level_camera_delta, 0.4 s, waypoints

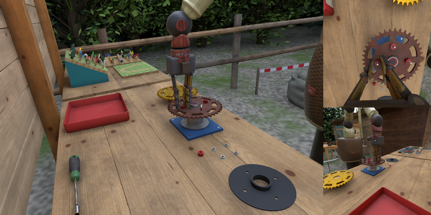R 52 323 735, 0 100 0, 93 0 37, 24. Base. Camera 435, -3 41 91, 100 8 0

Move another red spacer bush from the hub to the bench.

R500497500500500500488 B500500500
